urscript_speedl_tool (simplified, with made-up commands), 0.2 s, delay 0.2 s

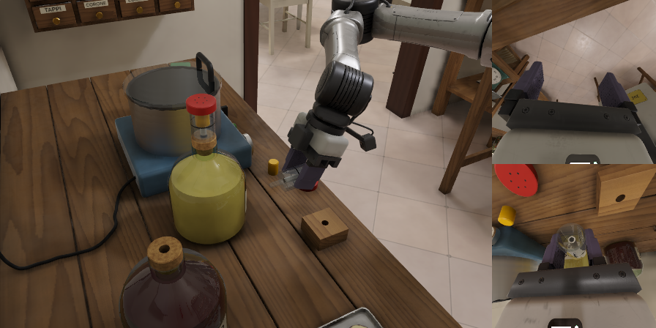R 98 467 570, -36 92 -15, 40 0 -92, 36. L 419 208 172, -3 100 3, 3 -3 100, 94. Camera 555, 0 61 79, 100 0 0

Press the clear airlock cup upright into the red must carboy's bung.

right: speedl(in_tool([-0.052, 0.019, -0.070, 0.18, 0.37, 0.56]), a=5)
right: rq_move(190)
left: speedl(in_tool([0.000, 0.000, 0.000, 0.00, 0.00, 0.00]), a=5)
left: rq_move(0)
